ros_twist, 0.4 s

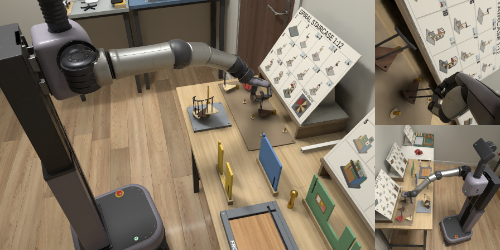R 692 -197 90, 0 -40 -92, 91 -38 16, 0, tips 15 31 90, 16 43 91, 6 37 61, -8 34 54. Base. Camera 39 -964 856, 29 69 -67, 90 -43 -5

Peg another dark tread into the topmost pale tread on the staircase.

twist: {linear: {x: 0.000, y: 0.001, z: 0.010}, angular: {x: 0.00, y: 0.00, z: 0.00}}
gripper: {position: 0.000}
thumb: {thumb_x: 0.000, thumb_y: 0.000, thumb_z: 0.000}
index: {index_x: 0.001, index_y: -0.003, index_z: 0.002}
middle: {middle_x: 0.000, middle_y: 0.000, middle_z: -0.008}
ring: {ring_x: 0.000, ring_y: 0.000, ring_z: -0.004}
cmd_vel: {linear: {x: 0.000, y: 0.000}, angular: {z: 0.000}}
